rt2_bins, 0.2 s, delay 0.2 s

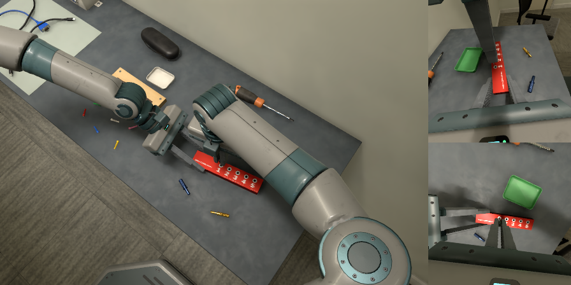R 595 20 71, 0 0 -100, 20 -98 0, 8. L 578 69 21, 14 -70 -70, -98 -19 0, 40. Camera 369 -186 838, 30 29 -91, 62 -79 -5

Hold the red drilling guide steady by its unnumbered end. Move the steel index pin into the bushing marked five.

0 133 101 127 128 128 128 255 128 128 128 128 128 128 196
